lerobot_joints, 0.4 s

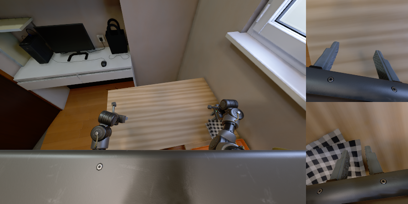R joints 15 10 36 74 -33 -90 -90, 458 -491 67, 3 -1 -100, 100 -5 3, 32. L joints -10 0 0 118 -18 -83 8, 420 233 146, 42 -3 -91, -17 -98 -5, 70. Torso joints 943. Base. Head 0 58. Camera 119 0 844, 53 0 -85, 0 -100 0
{"right_j1.pos": 14.8, "right_j2.pos": 10.1, "right_j3.pos": 35.8, "right_j4.pos": 73.9, "right_j5.pos": -33.5, "right_j6.pos": -90.3, "right_j7.pos": -90.5, "right_grip.pos": 29, "left_j1.pos": -10.4, "left_j2.pos": 0.3, "left_j3.pos": 0.4, "left_j4.pos": 118.5, "left_j5.pos": -18.3, "left_j6.pos": -83.0, "left_j7.pos": 7.7, "left_grip.pos": 64, "t1.pos": 942.7, "forward.pos": 0.0, "left.pos": 0.0, "turn_left.pos": 0.0, "pan.pos": 0.0, "tilt.pos": 58.1}

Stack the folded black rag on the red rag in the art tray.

{"right_j1.pos": 14.8, "right_j2.pos": 10.8, "right_j3.pos": 34.7, "right_j4.pos": 72.2, "right_j5.pos": -33.0, "right_j6.pos": -89.1, "right_j7.pos": -90.1, "right_grip.pos": 29, "left_j1.pos": -10.4, "left_j2.pos": 0.4, "left_j3.pos": 0.3, "left_j4.pos": 118.4, "left_j5.pos": -18.3, "left_j6.pos": -83.0, "left_j7.pos": 7.8, "left_grip.pos": 64, "t1.pos": 942.7, "forward.pos": 0.0, "left.pos": 0.0, "turn_left.pos": 0.0, "pan.pos": 0.0, "tilt.pos": 58.1}
